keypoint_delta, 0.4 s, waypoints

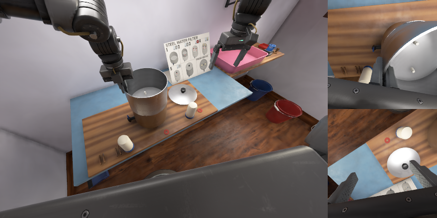R 265 272 442, 0 100 0, -98 0 -19, 110. L -180 355 369, 1 100 0, 98 -1 18, 3. Base. Camera 606, 0 81 59, 100 0 0

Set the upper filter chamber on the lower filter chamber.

R500500500 L500500500527500505474501496 B500500500
